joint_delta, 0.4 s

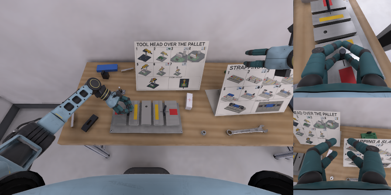R joints -28 71 41 127 66 -62 111, 498 -390 1187, 76 7 -64, 9 -100 0, 24, tips 19 -20 131, 19 20 131, -19 20 131, -19 -20 131. L joints 32 28 -44 65 93 -77 -6, 452 96 873, -21 -73 -65, -96 27 1, 0, tips 18 6 131, 19 -7 131, -19 -11 131, -19 12 131. Torso joints 818. Base. Head 0 57. Camera 122 -1 1505, 54 0 -84, 0 -100 0

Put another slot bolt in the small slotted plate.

R500500500500500500500499i500500500m500500500r500499500 L500501500503499501502509t500508500i500492500m500496500r500503500 B500500500
